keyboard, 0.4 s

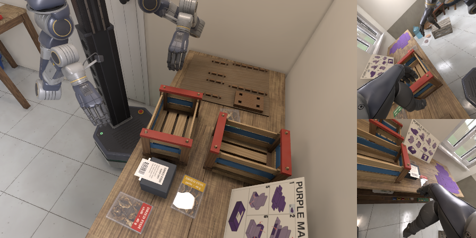R -275 633 518, 0 100 0, 65 0 -76, 96, tips 15 -12 123, 21 106 124, 4 106 125, -13 107 122, -28 104 102. L 16 560 770, 1 100 0, 30 0 95, 60, tips 15 -9 125, 21 -85 125, 4 -84 126, -13 -85 121, -28 -87 110. Base. Camera 826, 5 78 62, 100 -6 0

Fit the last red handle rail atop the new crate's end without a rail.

esc
